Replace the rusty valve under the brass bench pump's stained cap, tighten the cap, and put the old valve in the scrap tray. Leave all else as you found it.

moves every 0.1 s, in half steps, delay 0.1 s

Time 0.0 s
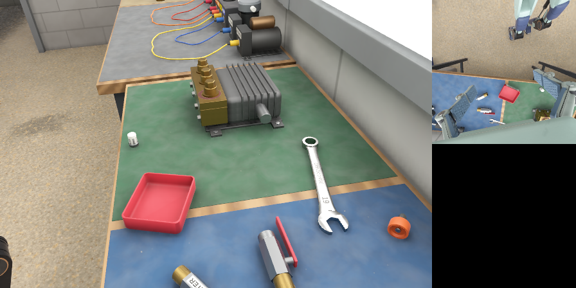C536 R428538332500600501448500586138e357429366

hold
B504498500
B514494500
B527488500
B539482500
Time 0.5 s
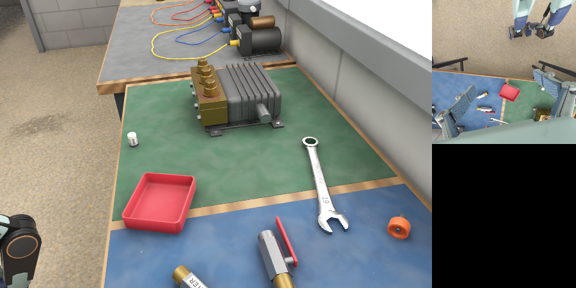C536 R431538333501600501448500586138e359429366

B547478500
B553476500
B553476501
B551477501
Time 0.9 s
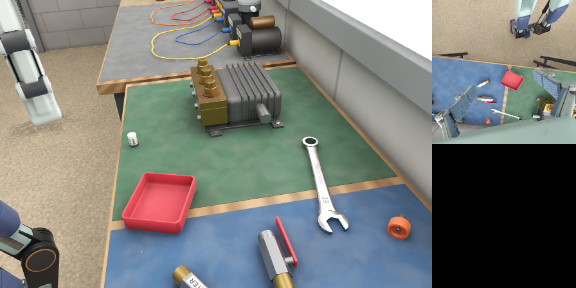C536 R455538335500600501448500586138e381429369

B544480500
B534484500
B522490500
B510496500
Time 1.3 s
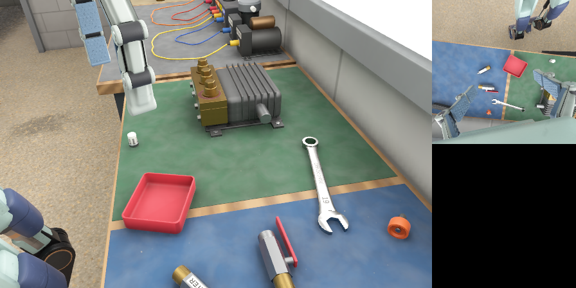C536 R475539338500600501448500585138e403429371

hold
hold
hold
hold
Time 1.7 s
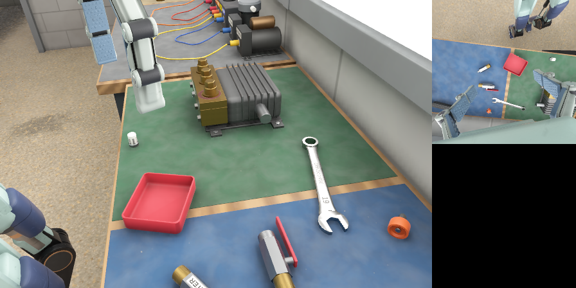C536 R476538338500600501448500585138e405429372

hold
hold
R515510507500508500460
R533524514500516500460
R553538523500526500460
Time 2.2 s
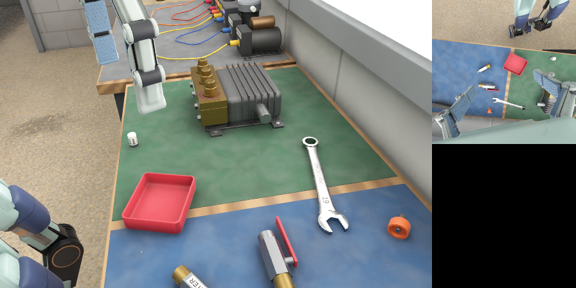C536 R477539338500600501450500587137e406430372

R565546528500534500460
R571552530500538500460
R574554530498538499460
R573554531498538499460
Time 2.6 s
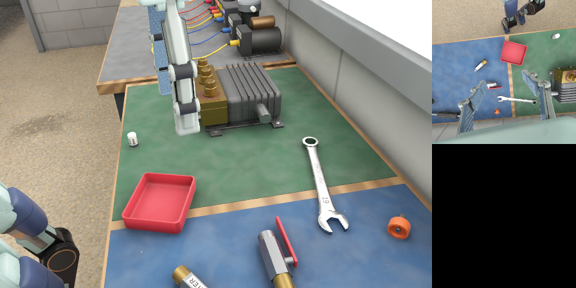C536 R490549344499600501472499596086e421436375

R573554531500538497473
R573554531500540497500
R573554531501540498500
R574554530501538498500
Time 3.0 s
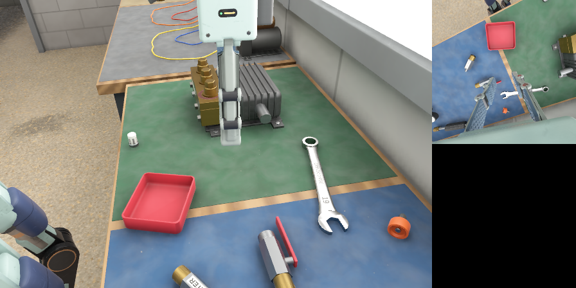C536 R506561351499600500502500600045e437447380

R572554529500538497500
R570554529500538497500
R571556530500538497500
R571556530500538497500
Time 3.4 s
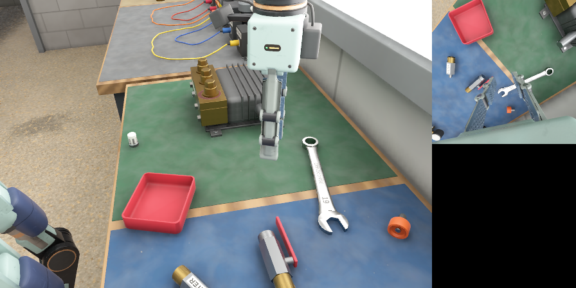C536 R522573357499600500531500595045e450461383

R570556529500538497500
R568558528500538497500
R563558524498538499500
R549550520501530498500
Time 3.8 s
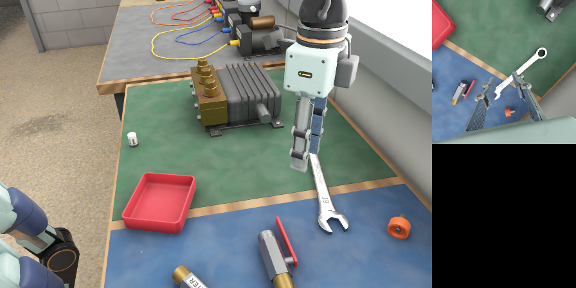C536 R537585364499600500557500582045e461480386

R529538511501524498500
R515520504500536497500
R506506499500554497500
R500498500500578497500
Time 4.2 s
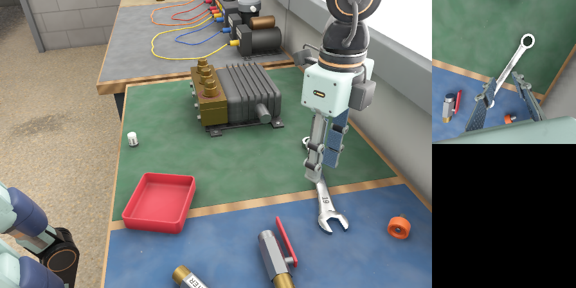C536 R545594367499600500575501566045e466493385

R498498499498594499500
R500500500500584500500e500514518
R500500500500562500500
R500500500500536500500
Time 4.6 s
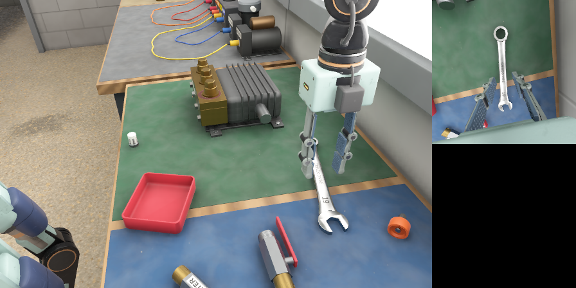C536 R545594366500600500600500509045e466494388

hold
R501500498500502500500
hold
R500500500
